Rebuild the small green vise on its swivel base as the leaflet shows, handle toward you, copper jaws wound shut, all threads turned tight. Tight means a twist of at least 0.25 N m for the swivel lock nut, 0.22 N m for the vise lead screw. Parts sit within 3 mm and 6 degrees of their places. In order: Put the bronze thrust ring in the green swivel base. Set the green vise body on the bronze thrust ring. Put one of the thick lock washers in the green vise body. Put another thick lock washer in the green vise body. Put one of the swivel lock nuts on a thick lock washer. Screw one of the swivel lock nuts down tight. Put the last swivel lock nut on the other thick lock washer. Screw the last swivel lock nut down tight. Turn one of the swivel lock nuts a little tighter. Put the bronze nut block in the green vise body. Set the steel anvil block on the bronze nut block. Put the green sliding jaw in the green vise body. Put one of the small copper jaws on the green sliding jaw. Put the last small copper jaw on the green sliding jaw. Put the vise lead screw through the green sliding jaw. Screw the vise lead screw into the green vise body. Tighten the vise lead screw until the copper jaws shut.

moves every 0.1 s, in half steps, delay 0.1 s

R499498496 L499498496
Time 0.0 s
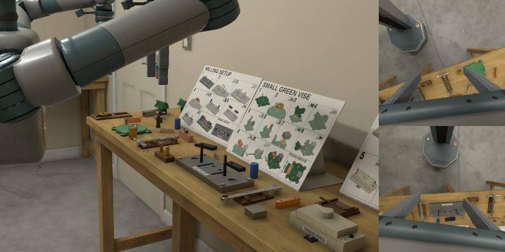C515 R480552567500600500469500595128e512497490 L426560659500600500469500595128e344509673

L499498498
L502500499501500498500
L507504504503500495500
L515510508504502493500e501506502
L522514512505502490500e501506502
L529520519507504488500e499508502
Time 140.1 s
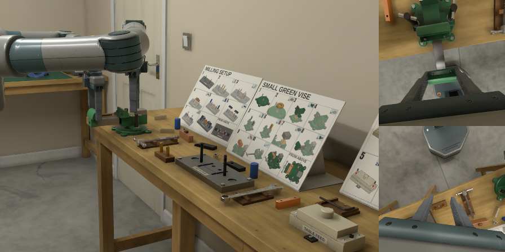C515 R455590638500600500500500600052e456530553 L406615705500600499549499413076e357544775

L507494508504500499500
L509496510
L509494510
L509494510501500498500
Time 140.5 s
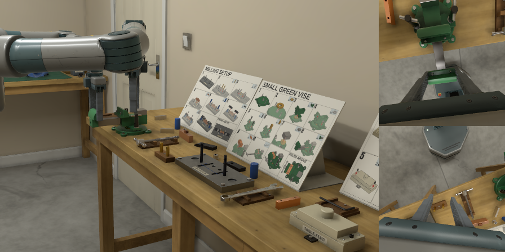C515 R455590638500600500500500600052e456530553 L407615706500600501549500413076e358544775

L509494510
L511494509
L513492509
L512490507
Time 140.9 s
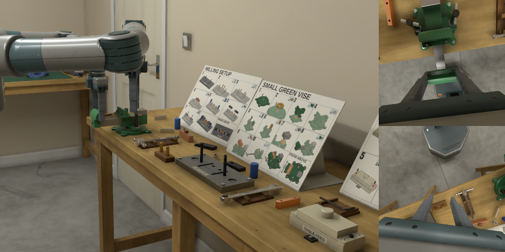C515 R455590638500600500500500600052e456530553 L409616708500600501549501413076e357544775

L511490507501500498500
L511490509
L511490509
L513490509
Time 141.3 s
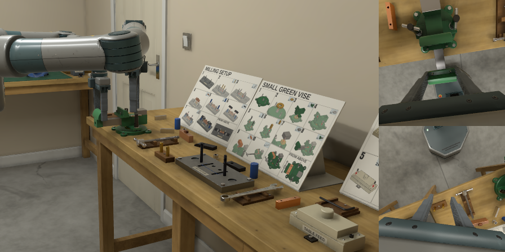C515 R455590638500600500500500600052e456530553 L411616709500600501549501413076e358544775

L512490507
L512490507
L511490507
L511490507
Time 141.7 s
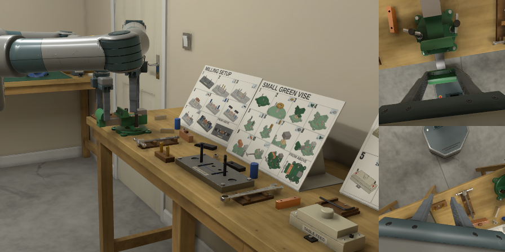C515 R455590638500600500500500600052e456530553 L413616710500600501549501413076e358544774

L511490507
L512490507
L512490507
L511490507
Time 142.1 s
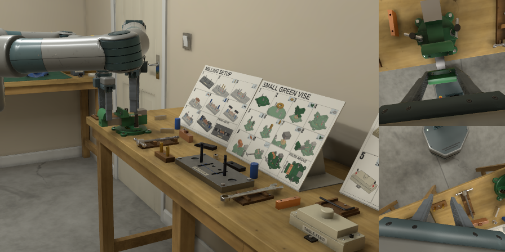C515 R455590638500600500500500600052e456530553 L415616711500600501549501413076e358544774

L511490509
L511490509
L511490507
L511490507
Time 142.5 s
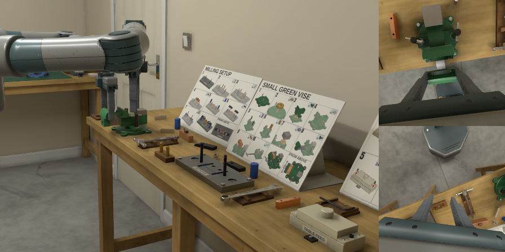C515 R455590638500600500500500600052e456530553 L418616713500600501549501413076e359544774

hold
hold
hold
hold
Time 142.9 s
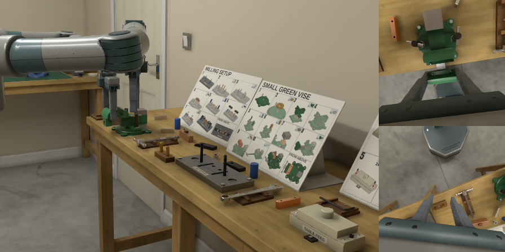C515 R455590638500600500500500600052e456530553 L419616714501600501549501413076e359544774

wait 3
L496490501
hold
hold
L496498501502498499510
L496498501502498499509
hold
hold
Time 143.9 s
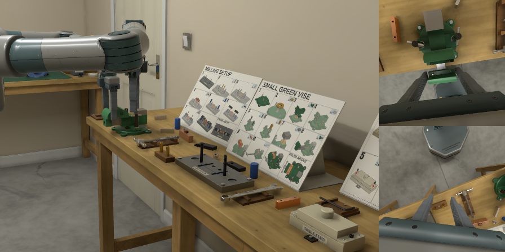C515 R455590637500600500500500600052e456530553 L419615714501600501549501413086e359544774

L498498501e502492499
L498480501
L498456501
L498422499
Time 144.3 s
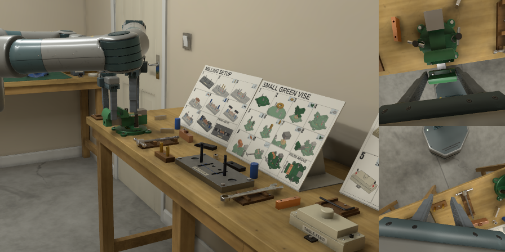C515 R455590638500600500500500600052e456531553 L419615714501600502550501413085e359543774

L499400504500498500500
L502402522498484501500
L511418545498464501500
L520450575498440501500
